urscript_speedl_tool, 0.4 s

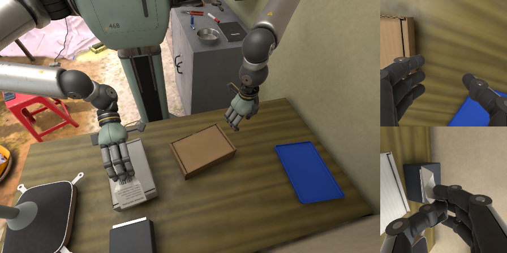R -179 476 160, 30 45 -84, 17 -90 -41, 0, tips 0 -6 143, 23 -4 143, 0 6 147, -23 0 143. L 213 532 398, 13 99 3, 88 -13 46, 50, tips 0 35 145, 23 -33 147, 0 -33 147, -23 -33 147. Base. Camera 674, 2 82 57, 100 -2 0

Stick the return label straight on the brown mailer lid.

speedl(in_tool([0.211, 0.026, -0.084, 0.69, 1.14, -0.66]), a=5) # right
rq_move(255) # right
set_thumb([0.000, 0.000, 0.000]) # right
set_index([0.000, 0.000, 0.000]) # right
set_middle([0.000, 0.000, 0.000]) # right
set_ring([0.000, 0.000, 0.000]) # right
speedl(in_tool([0.000, 0.000, 0.000, 0.00, 0.00, 0.00]), a=5) # left
rq_move(153) # left
set_thumb([0.000, 0.000, 0.000]) # left
set_index([0.000, 0.000, 0.000]) # left
set_middle([0.000, 0.000, 0.000]) # left
set_ring([0.000, 0.000, 0.000]) # left
set_base([0.000, 0.000, 0.000])
